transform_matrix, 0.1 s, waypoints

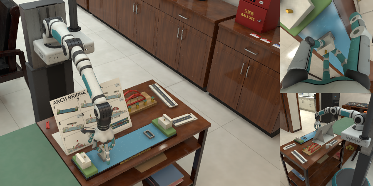R 792 -95 76, -1 0 -100, -1 100 0, 19, tips 0 -19 145, 90 -29 145, 11 13 145, -10 14 145, -90 -29 145. Base. Camera 1851 -708 1310, -64 50 -58, 58 81 5
matrix: -1.000 -0.010 -0.005 0.792 -0.010 1.000 -0.003 -0.095 0.005 -0.003 -1.000 0.076; gripper: 0.019; thumb: 0.000 -0.019 0.145; index: 0.090 -0.029 0.145; middle: 0.011 0.013 0.145; ring: -0.010 0.014 0.145; little: -0.090 -0.029 0.145
base: 0.000 0.000 0.000

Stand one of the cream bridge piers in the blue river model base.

matrix: -1.000 -0.008 -0.007 0.792 -0.008 1.000 -0.001 -0.094 0.007 -0.001 -1.000 0.068; gripper: 0.005; thumb: 0.000 -0.004 0.137; index: 0.090 -0.030 0.145; middle: 0.009 0.002 0.140; ring: -0.008 0.003 0.140
base: 0.001 0.000 0.001
